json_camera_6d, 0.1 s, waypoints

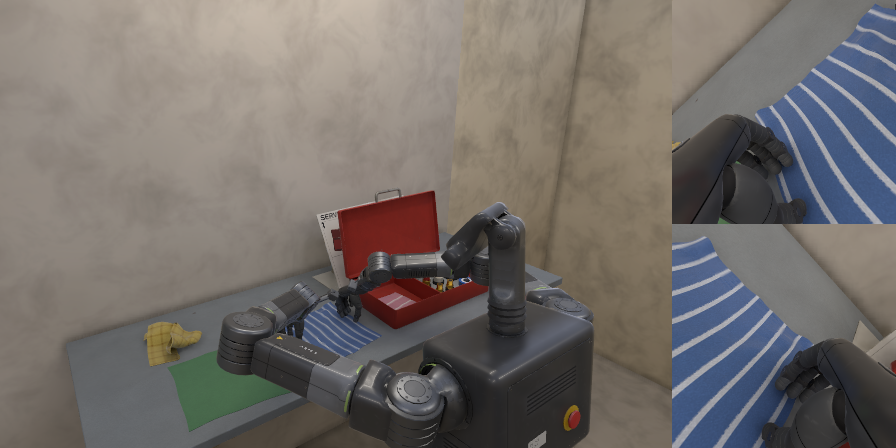R 43 291 1443, 1 94 33, -74 -21 64, 34, tips 15 22 124, 21 71 125, 4 71 125, -13 72 122, -28 74 109. L -124 341 1311, 1 94 34, 52 29 -81, 34, tips 15 -22 125, 21 -71 125, 4 -71 125, -13 -72 121, -28 -73 109. Base. Camera 782, -1 -94 -34
{"right": {"position": [0.043, 0.291, 1.443], "rotation": [-0.672, 0.256, -0.695, -0.740, -0.214, 0.638], "gripper": 0.034, "thumb": [0.015, 0.022, 0.124], "index": [0.021, 0.071, 0.125], "middle": [0.004, 0.071, 0.125], "ring": [-0.013, 0.072, 0.122], "little": [-0.028, 0.074, 0.109]}, "left": {"position": [-0.124, 0.341, 1.311], "rotation": [0.855, -0.189, 0.482, 0.518, 0.286, -0.806], "gripper": 0.034, "thumb": [0.015, -0.022, 0.125], "index": [0.021, -0.071, 0.125], "middle": [0.004, -0.071, 0.125], "ring": [-0.013, -0.072, 0.121], "little": [-0.028, -0.073, 0.109]}, "base": [0.000, 0.000, 0.000]}

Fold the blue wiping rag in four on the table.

{"right": {"position": [0.043, 0.292, 1.443], "rotation": [-0.681, 0.252, -0.687, -0.732, -0.220, 0.645], "gripper": 0.034, "thumb": [0.015, 0.022, 0.125], "index": [0.021, 0.072, 0.125], "middle": [0.004, 0.071, 0.125], "ring": [-0.013, 0.072, 0.122], "little": [-0.027, 0.074, 0.109]}, "left": {"position": [-0.123, 0.342, 1.312], "rotation": [0.855, -0.188, 0.483, 0.518, 0.286, -0.806], "gripper": 0.034, "thumb": [0.015, -0.021, 0.124], "index": [0.021, -0.072, 0.126], "middle": [0.004, -0.072, 0.125], "ring": [-0.013, -0.071, 0.122], "little": [-0.028, -0.073, 0.109]}, "base": [0.000, 0.000, 0.000]}
